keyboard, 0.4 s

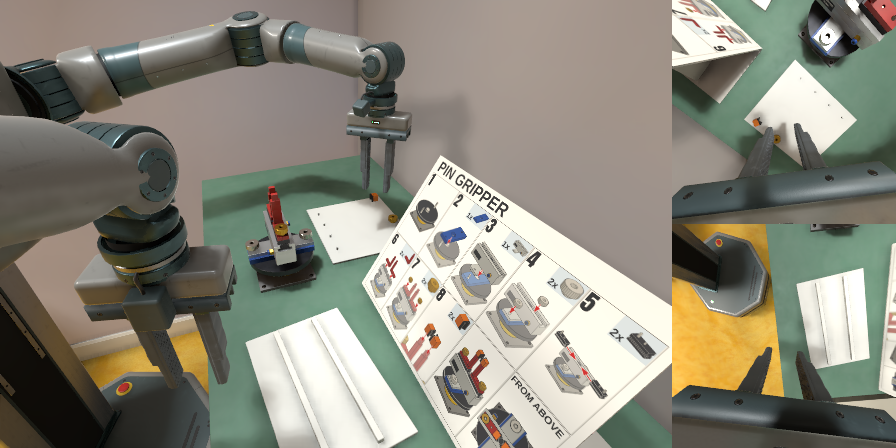R -175 371 258, 0 100 0, 100 0 8, 44. L 81 379 742, -1 100 -1, -93 -1 37, 38. Base. Camera 519, -2 55 84, 100 3 0

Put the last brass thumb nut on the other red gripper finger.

L> d33 f53 w30 q24
